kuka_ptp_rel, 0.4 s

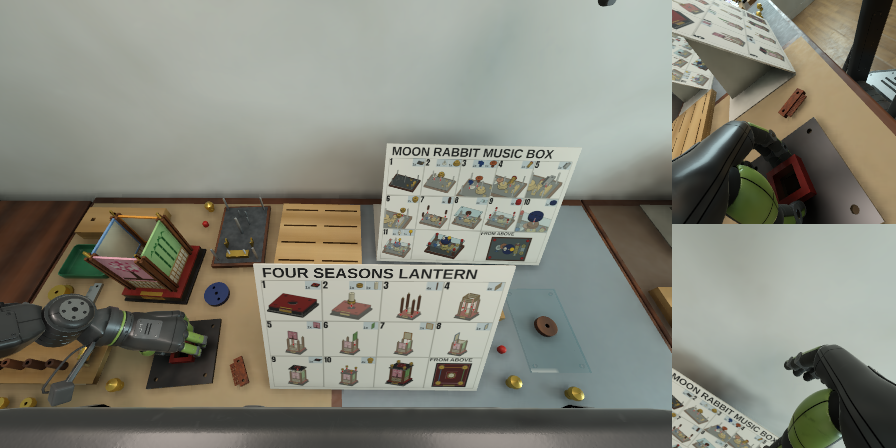R joints 116 48 -73 82 82 -98 32, 530 -289 571, -1 0 -100, 100 0 -1, 96, tips 15 -12 123, 21 106 124, 4 106 125, -13 107 122, -28 104 102. L joints 63 84 -120 109 128 -28 -104, 226 327 23, 0 0 -100, -8 100 0, 42, tips 15 -18 124, 24 -75 125, 7 -75 125, -10 -40 63, -21 -39 57. Torso joints 475. Base. Head 0 55. Camera 94 1 683, 57 0 -82, 0 -100 0

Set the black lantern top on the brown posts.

L: PTP_REL {A1 1.22, A2 1.79, A3 0.62, A4 1.79, A5 -2.56, A6 -1.51, A7 2.78}
L: GRIP(26.9)
L: SET_index({index_x 0.0, index_y 1.0, index_z -0.1})
L: SET_middle({middle_x 0.0, middle_y 0.9, middle_z -0.1})
L: SET_ring({ring_x 0.1, ring_y 0.1, ring_z -3.4})
L: SET_little({little_x -0.5, little_y -0.1, little_z -2.4})
